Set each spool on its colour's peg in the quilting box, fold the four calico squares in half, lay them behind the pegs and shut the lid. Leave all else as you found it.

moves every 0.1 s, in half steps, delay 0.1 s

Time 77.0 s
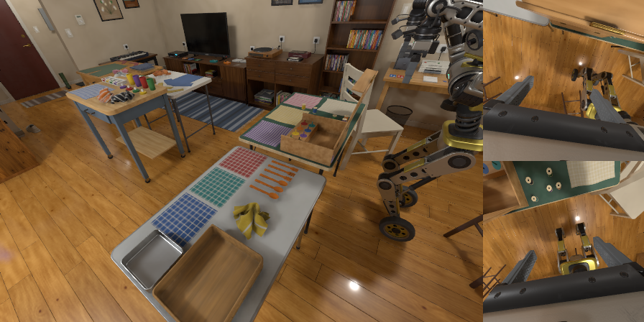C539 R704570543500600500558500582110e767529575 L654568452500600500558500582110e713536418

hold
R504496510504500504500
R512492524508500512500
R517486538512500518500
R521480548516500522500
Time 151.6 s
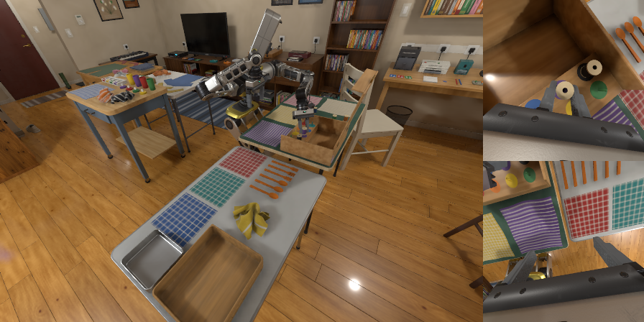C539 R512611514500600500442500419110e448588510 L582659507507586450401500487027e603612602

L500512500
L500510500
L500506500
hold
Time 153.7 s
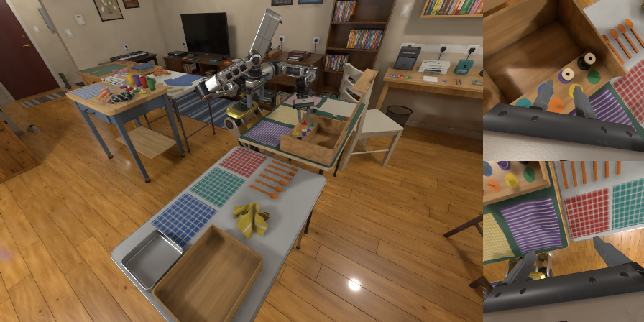C539 R512611514500600500442500419110e448588510 L583646517507586450401500487040e610606609

Re504506496 L525498554500496500500e537492545
L537496575500494500500e547492565
L539498585502494500500
L541498591502494500500
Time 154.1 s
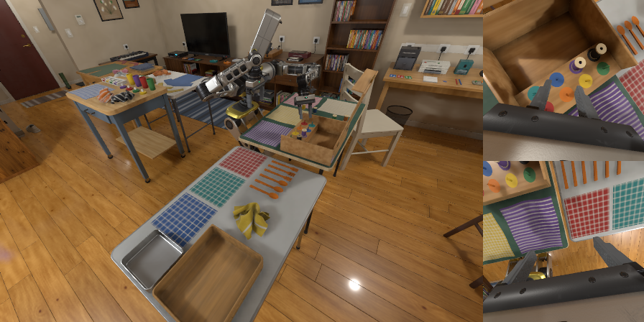C539 R512611514500600500442500419110e448589510 L588646529508586450401500484046e616605617

L543498593500494500500
L543498593500492500500
L543498591502492500500
L543498591502494500500
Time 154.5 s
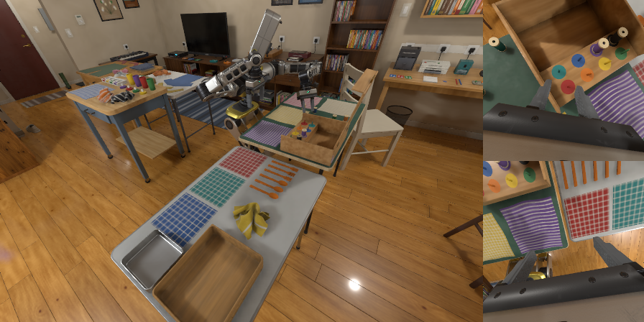C539 R512611514500600500442500419110e448589510 L597645548511586450402500479046e625605636

L543498593502494500500e516500598
L543502593500494502500e508498604
L541506591500494502500
L541518591502494500500
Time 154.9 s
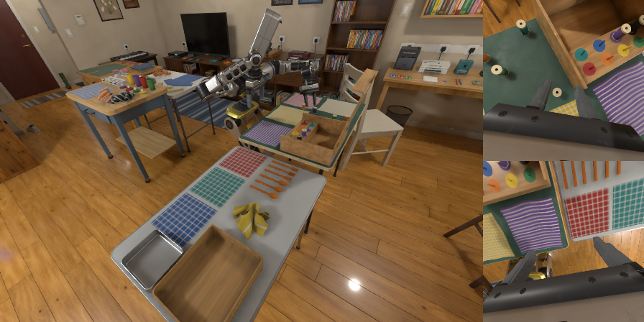C539 R512611514500600500442500419110e448589510 L605645565513586451403500475046e629606657

L541526587
L539534585500498500500
L537540583500498500500
L537544583
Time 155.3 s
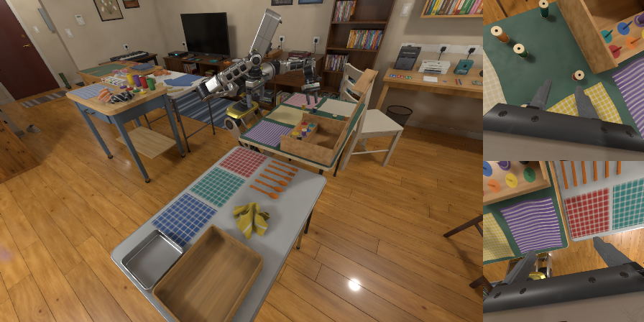C539 R512611514500600500442500419110e448589510 L615651586514586451404500472046e626609680

L539544583502498500500
L537542583
L535542577500498500500
L531542560500498500500
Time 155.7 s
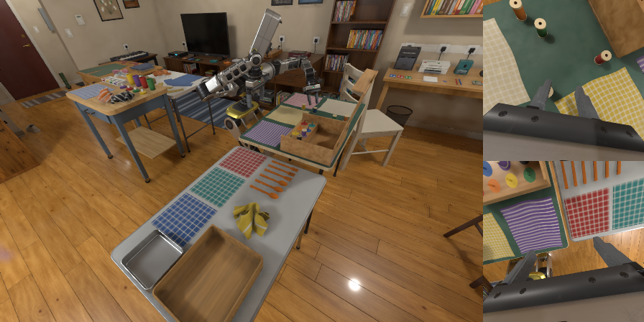C539 R512611514500600500442500419110e448589510 L622660604515586452404500471046e616610700

L525544540
L518546510
L512546486
L508542478500498500500
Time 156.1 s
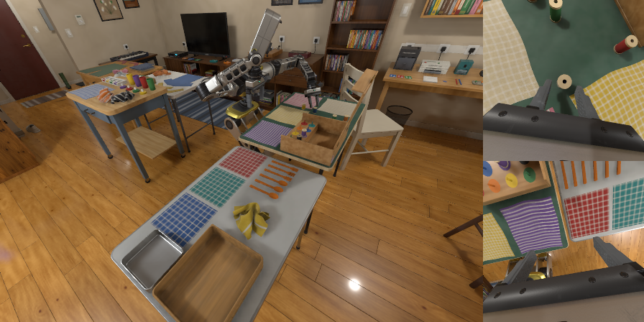C539 R512611514500600500442500419110e448589510 L627669610515586452404500470046e610610708

L506534480
L502520490
L500506496
hold
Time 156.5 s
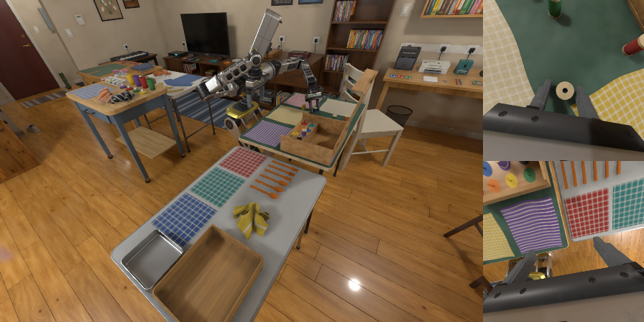C539 R512611514500600500442500419110e448589510 L628676607515586452405500470046e614613703

L500500500500500500460
L500500500500500500460
L500500500500500500474
hold
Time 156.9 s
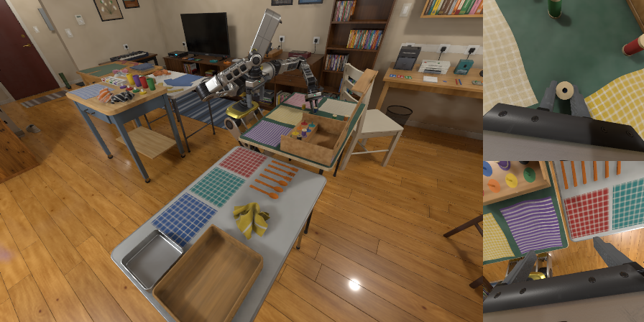C539 R512611514500600500442500419110e448589510 L628676607515586452405500470026e614613703

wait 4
L500482500
L500460500
L498436496
L496422490
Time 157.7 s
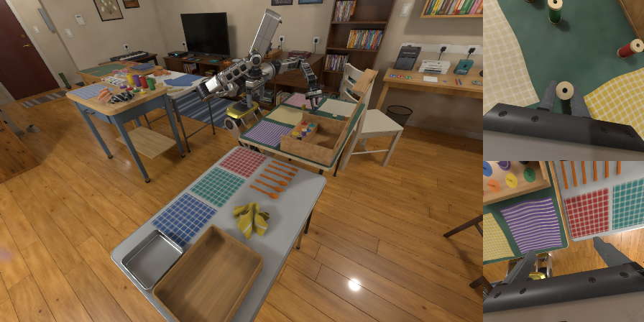C539 R512611514500600500442500419110e448589510 L628670607515586452405500469026e613612704

L490416474e518480476
L481416456
L475420442
L473430434
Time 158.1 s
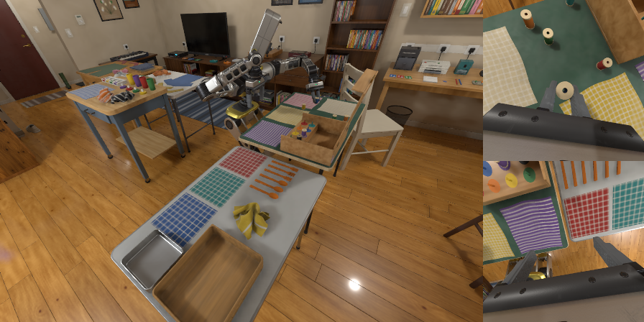C539 R512611514500600500442500419110e448589510 L625652600515586452405500470026e616609700

L469448424500498500500
L465464415500494500500
L461482409500494500500
L461494405500494500500e524486386
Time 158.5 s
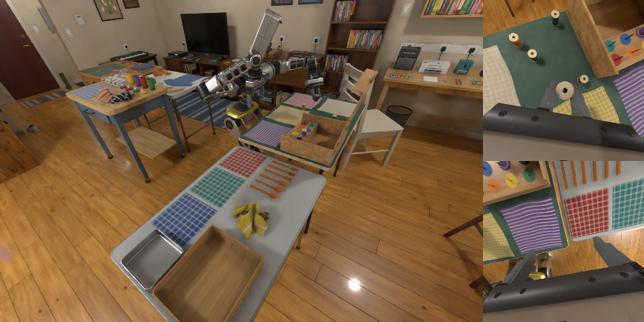C539 R512611514500600500442500419110e448589510 L618642583516587453406500467026e625606681

L461500405498494500500e514488388
L461500405498492500500e504488388
L461502407500492500500
L461500407500494498500
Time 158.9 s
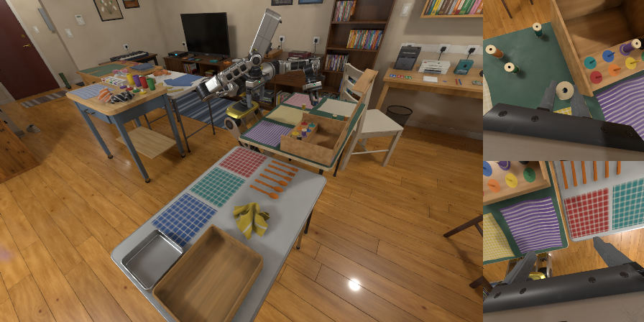C539 R512611514500600500442500419110e448589510 L610642563519587454407500462026e629603657

L459498405498494500500
L459500407498494500500
L461502407498494500500
L461502407498494500500
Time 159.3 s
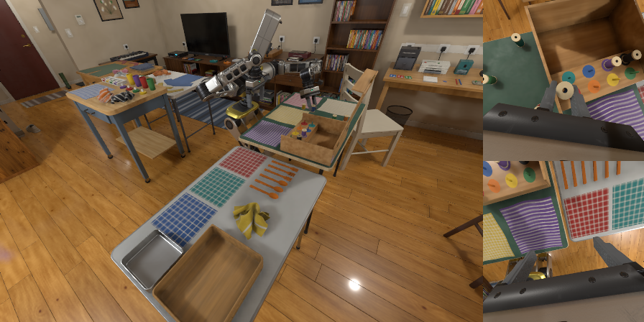C539 R512611514500600500442500419110e448589510 L602642543521587455409500458026e624602634

L465506415500494500500e455496417
L469510428500494500500e455494429
L477522446
L485534460
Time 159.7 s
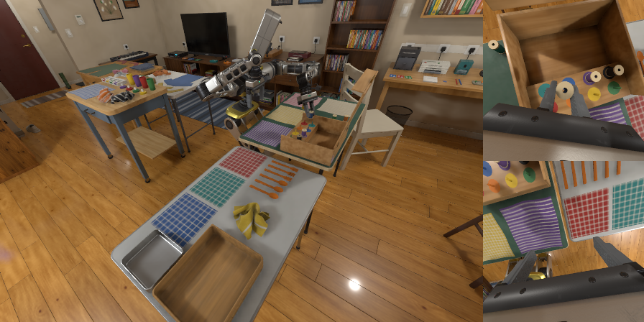C539 R512611514500600500442500419110e448589510 L594644526523587456411500454026e615602616

L492540474
L494536484
L496522494
L498508498
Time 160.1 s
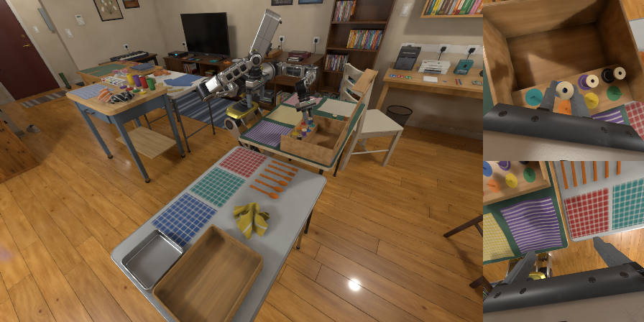C539 R512611514500600500442500419110e448589510 L592651521523587456411500454026e611606610

hold
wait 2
L502504502
L502510502
L500512502
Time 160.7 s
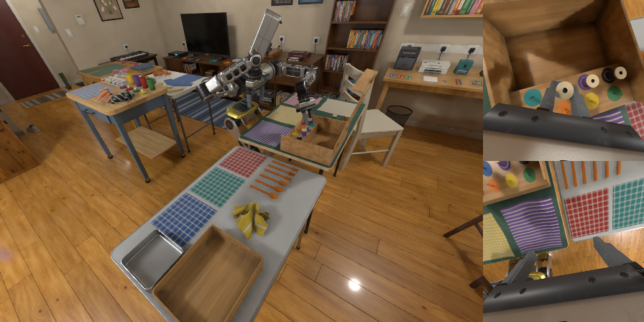C539 R512611514500600500442500419110e448589510 L592652521523587456411500454026e611606610

L500512500
L500512500
L500512500
L500510500
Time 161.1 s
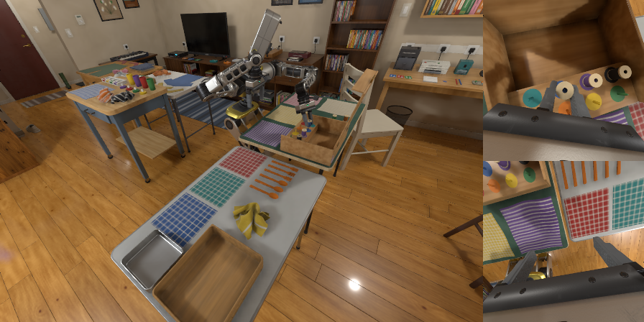C539 R512611514500600500442500419110e448589510 L592654521523587456411500454026e611608610

L500510500
L500512500
L500512500
L500512500
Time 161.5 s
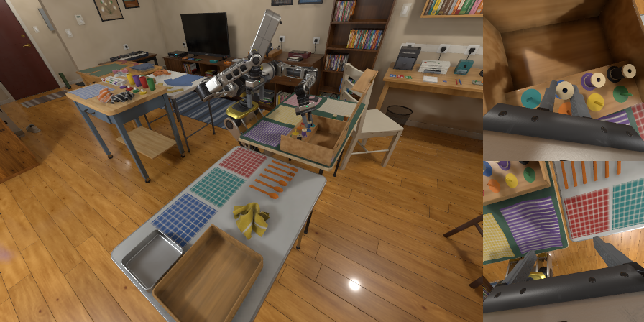C539 R512611514500600500442500419110e448589510 L592657521523587456411500454026e611609610

L500512500
L500512500
L500512500
L500512500
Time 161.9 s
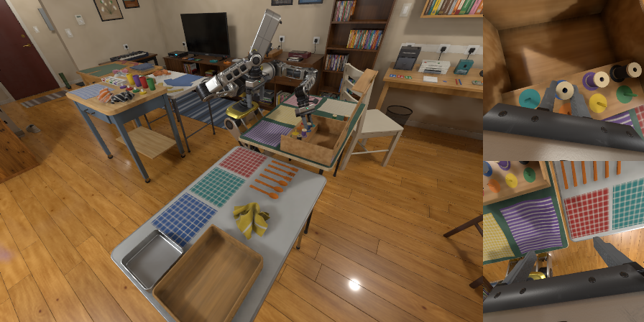C539 R512611514500600500442500419110e448589510 L592659521523587456411500454026e611611610

L500512500
hold
hold
L500504500500500500514
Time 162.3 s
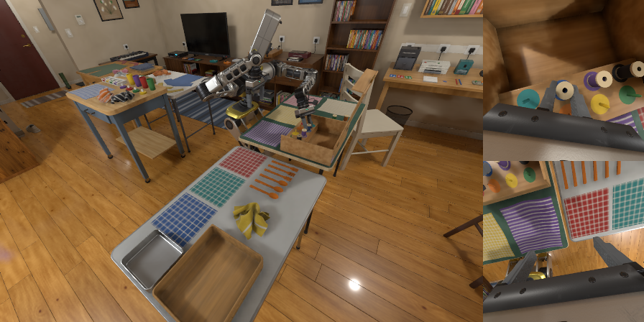C539 R512611514500600500442500419110e448589510 L593661521523586455411500454026e611612610

hold
L500504500
hold
hold
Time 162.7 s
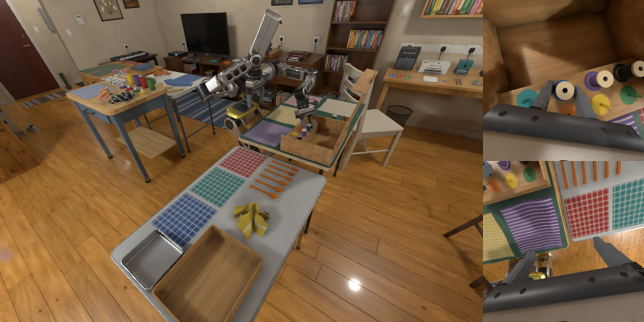C539 R512611514500600500442500419110e448589510 L592662521523586455411500454040e611612610

hold
L500498502
L496484508
L492468516e508476508
L490458522
L492452526
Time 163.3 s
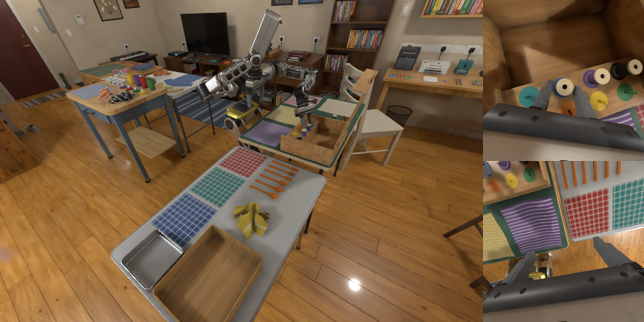C539 R512611514500600500442500419110e448589510 L592658523523586455411500454040e612610611

L500448532
L507444534
L506464524
L502486508
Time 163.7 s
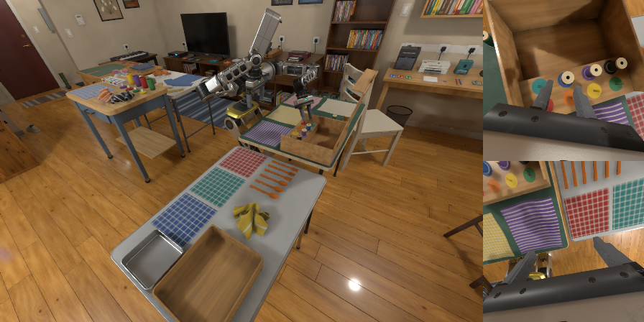C539 R512611514500600500442500419110e448589510 L591648529523586455411500454040e615604616

L500500500
hold
L504500500500500500506
L524500504500504500500
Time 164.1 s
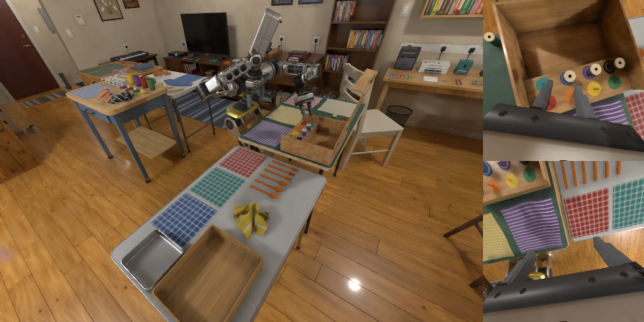C539 R512611514500600500442500419110e448589510 L592646530523586455411500454040e616603617

L550498509500508500500
L574498513500514500500
L586496513500516500500
L592496515500516500500
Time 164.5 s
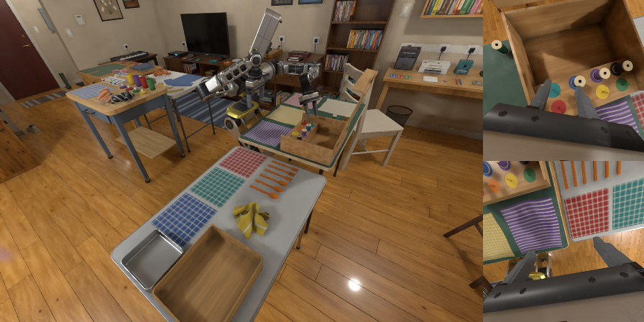C539 R512611514500600500442500419110e448589510 L601645532521586454409500459046e619604622

Re500502500 L592496515500518500500e521500546
L594496515500518500500
L594494515500516500500
L594494517500516500500
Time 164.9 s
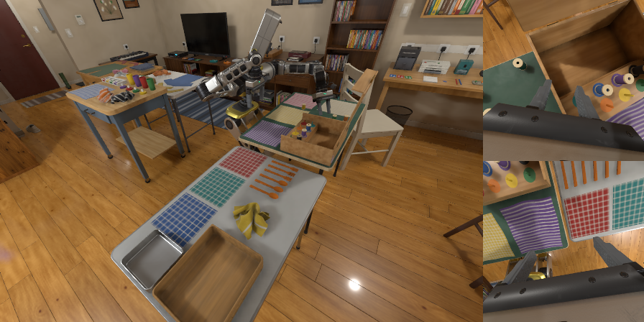C539 R512611514500600500442500419110e448589510 L621645535514586452404500471046e624605632

L594496517500518500500
L592500515500518500500
L592504515500518498500
L578528511500516498500
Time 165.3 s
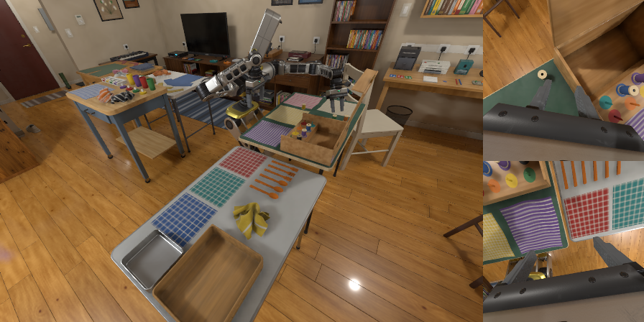C539 R512611514500600500442500419110e448589510 L640644539508587451401499483046e625607636

L560556505500510498500
L536578497500506500500
L514584492
L502576488e492528486
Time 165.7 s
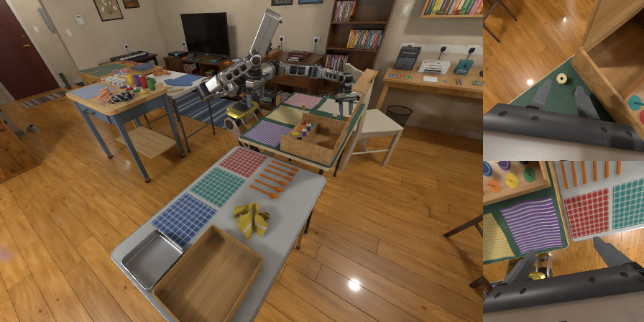C539 R512611514500600500442500419110e448589510 L654654540504587450400500492046e624613634

L500564484
L500552480
L500548478
L502540476
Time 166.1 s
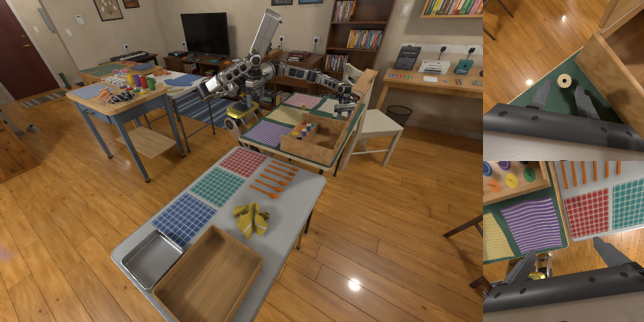C539 R512611514500600500442500419110e448589510 L654668537503587450400500492046e622619630

L502534480
L500520488
hold
hold
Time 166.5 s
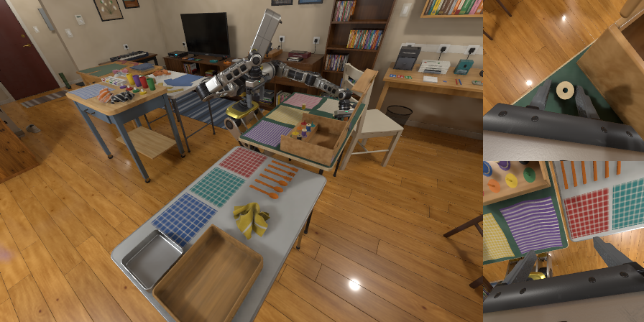C539 R512611514500600500442500419110e448589510 L654675533503587450400500492046e618622623

hold
hold
L502500500500500498460
L502500500500500498460
L500500500500500500462
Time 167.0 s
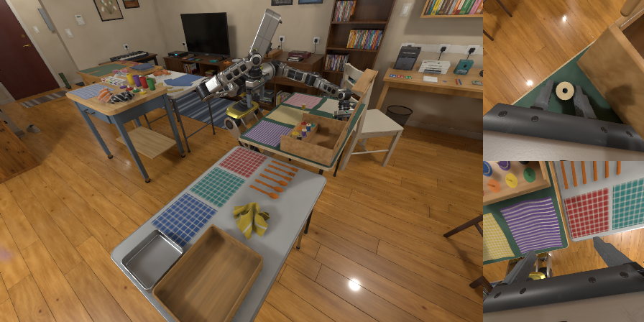C539 R512611514500600500442500419110e448589510 L654675533504586450400500492027e618622624

hold
hold
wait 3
L500482500
L500460500
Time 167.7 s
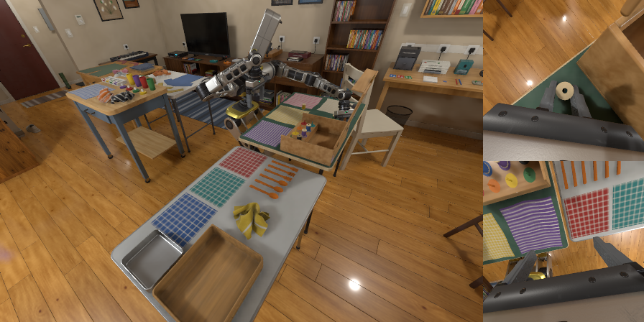C539 R512611514500600500442500419110e448589510 L654675533504587450400500492027e618622624

L502436500
L500422500
L500410500
L496406500
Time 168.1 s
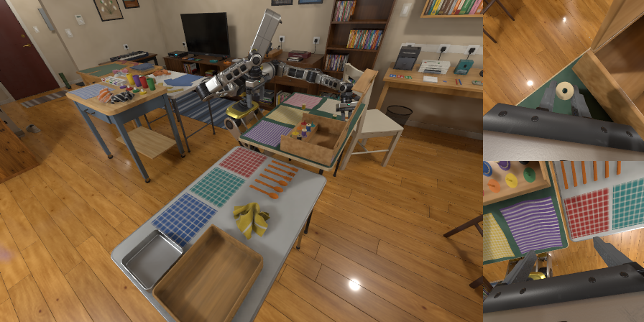C539 R512611514500600500442500419110e448589510 L654661533504586450400500492027e620617625

L484412500500496500500e508452508
L470424500500490500500e510458514
L456450501500480500500e512468520
L444474501500472502500
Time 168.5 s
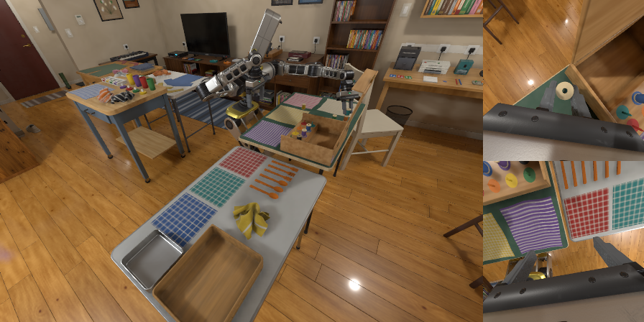C539 R512611514500600500442500419110e448589510 L650643533507586450401500487027e621607627

L434494503500468502500
L428500503500466500500
L426500503500466500500
L426500503500466502500
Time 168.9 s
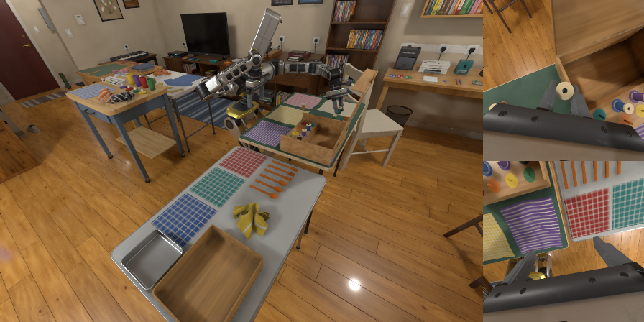C539 R512611514500600500442500419110e448589510 L636642533519586453407501464027e623604631

L426502503500466502500
L424502503500466500500
L424500503500466500500e482482468
L428500505500468500500e479482462
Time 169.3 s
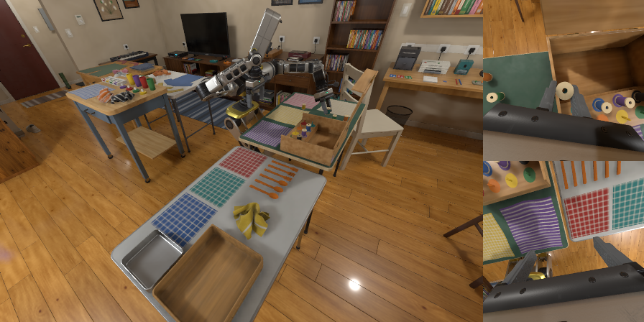C539 R512611514500600500442500419110e448589510 L622642534528586458417500445027e622602627

L438504505500470502500e479488464
L450510503500474502500
L460524501
L466536501502494500500
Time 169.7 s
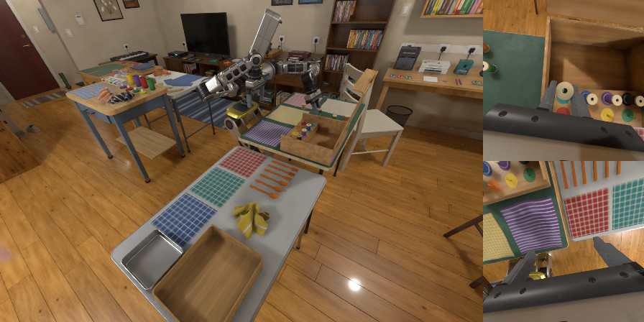C539 R512611514500600500442500419110e448589510 L608643535537586466432500427027e617599620

L474540502
L482536500500500500500
L490522500
hold
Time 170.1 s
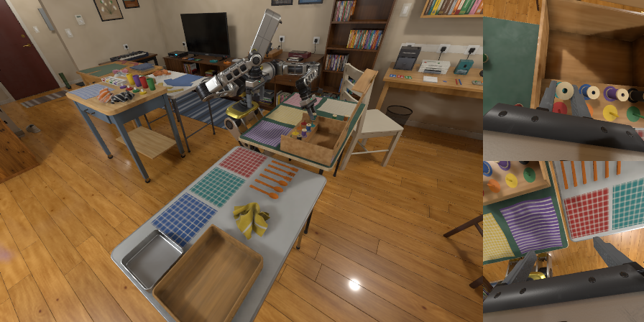C539 R512611514500600500442500419110e448589510 L603651535538586467433501426027e616603617

L500500500
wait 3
L500502500
L502506502
L502512502
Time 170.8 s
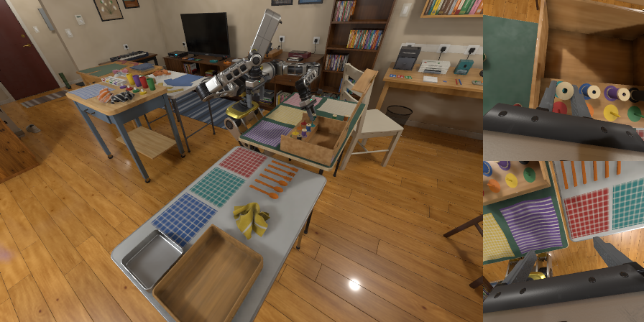C539 R512611514500600500442500419110e448589510 L602652535537586466433500426027e616603617

L500512502
L500512500
L500512500
L500512500
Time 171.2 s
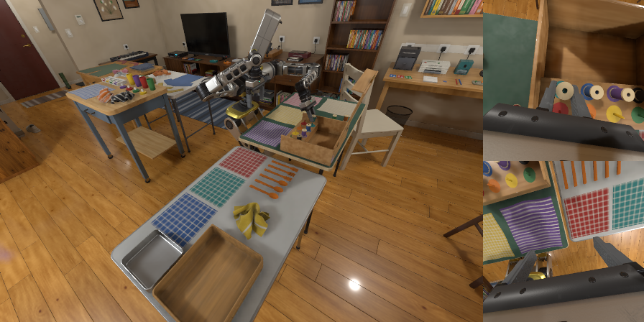C539 R512611514500600500442500419110e448589510 L603654535537586466433500426027e616605617

L498512500
L500512500
L500512500
L500512500
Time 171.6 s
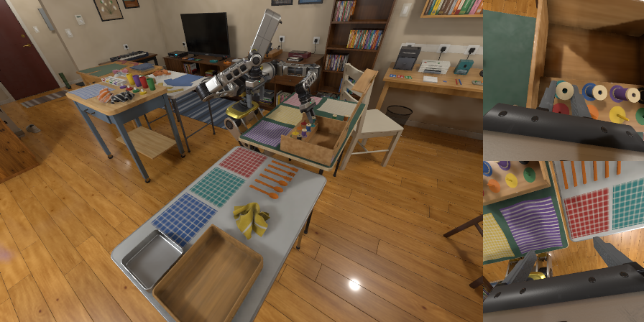C539 R512611514500600500442500419110e448589510 L603657535537586466433500426027e616606617

L500512500
L500512500
L500510500
L500510500e500498498
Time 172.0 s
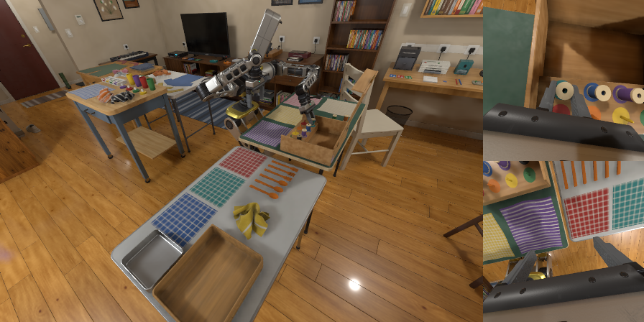C539 R512611514500600500442500419110e448589510 L603660535537586466433500426027e616608617

L500512500
L500510500
hold
hold
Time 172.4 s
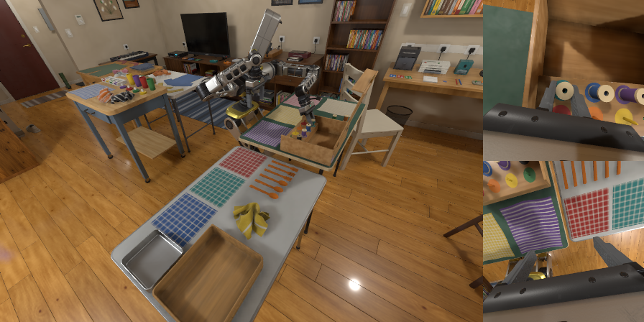C539 R512611514500600500442500419110e448589510 L603661535537586466433500426027e616608617

L500500500
hold
hold
hold
L500500500500500500513
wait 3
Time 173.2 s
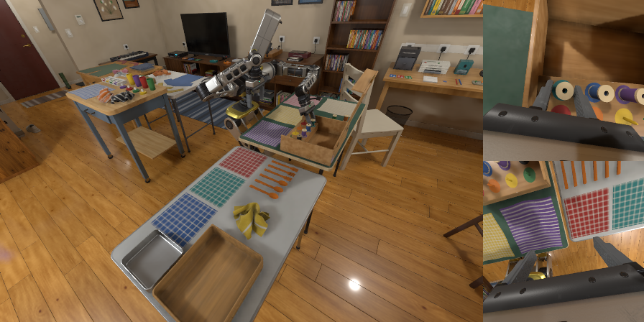C539 R512611514500600500442500419110e448589510 L603661535537586466433500426040e616608617

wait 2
L498496502
L492484508
L486468514
L484458518
L488452522
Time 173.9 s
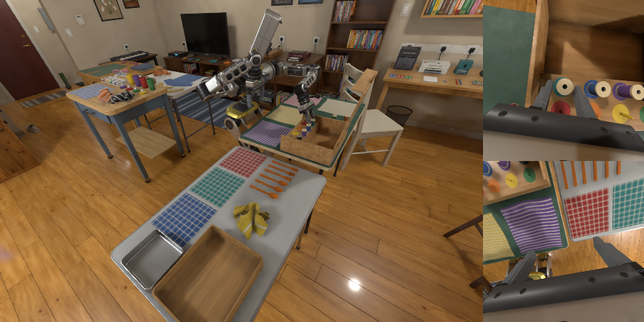C539 R512611514500600500442500419110e448589510 L601658537537586466433500426040e616606618

L498446530
L506448532
L506470520
hold
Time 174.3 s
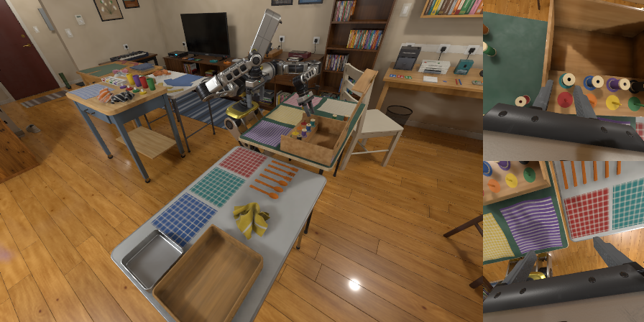C539 R512611514500600500442500419110e448589510 L600647542537586466433500426040e619601622

hold
L500500498
L504500502500502500506
L518498512500512500500
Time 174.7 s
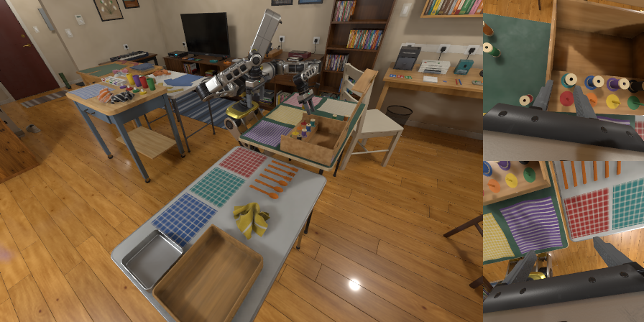C539 R512611514500600500442500419110e448589510 L600646543537586466433500426042e619600622

L532498522500520500500e525498550
L544498529500526500500e529500564
L549496533500532500500e529504574
L551496535500534500500e527510580
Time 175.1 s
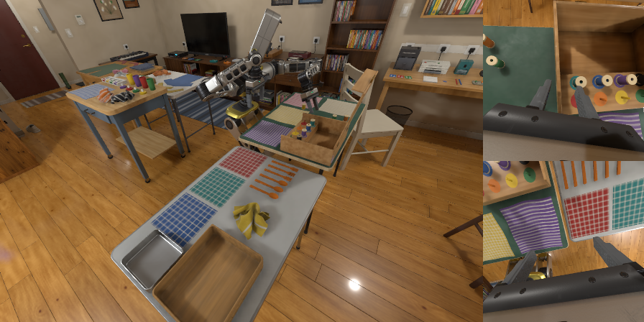C539 R512611514500600500442500419110e448589510 L608645548532586461422500438046e623600631

L551496537500532500500e521508578
L551498537500532500500e515506574
L551500535500532500500
L551506535500532500500
